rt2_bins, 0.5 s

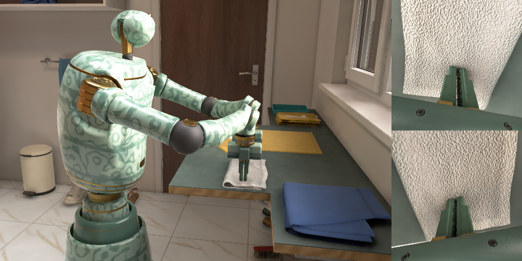R 543 -85 819, 0 0 -100, 100 0 0, 3. L 548 84 820, 0 0 -100, -100 1 0, 4. Base. Camera 559 -1251 1289, -15 96 -26, 99 16 1

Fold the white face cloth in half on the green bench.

0 119 128 128 128 128 128 240 125 128 128 128 128 128 239 128 128 128
